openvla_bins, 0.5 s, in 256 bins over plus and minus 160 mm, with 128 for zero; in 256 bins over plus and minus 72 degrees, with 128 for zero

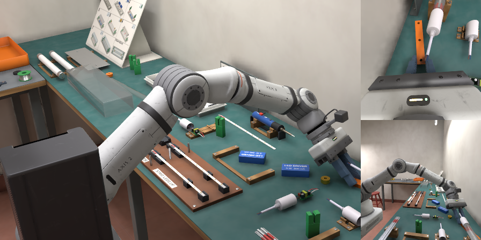R 428 144 1340, 56 81 -13, -68 36 -64, 21. Base. Camera 761, -8 -90 -43

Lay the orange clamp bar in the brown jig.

113 95 138 128 128 128 0 128 128 128
